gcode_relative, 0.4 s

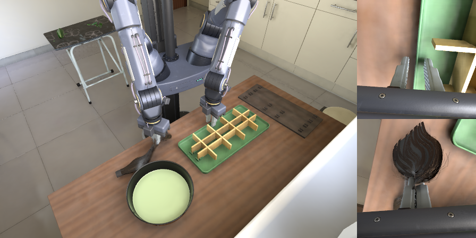R 423 -292 69, 0 0 -100, 81 59 0, 1. L 412 -24 24, 0 0 -100, 99 15 0, 24. Base. Camera 946 -443 748, -62 30 -72, 47 88 -4

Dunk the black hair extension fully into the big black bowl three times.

T1 G91 G1 X7.7 Y-4.4 Z-39.9 A0.1 B-0.1 C-4.3 S0.0
T2 G91 G1 X4.0 Y1.2 Z76.5
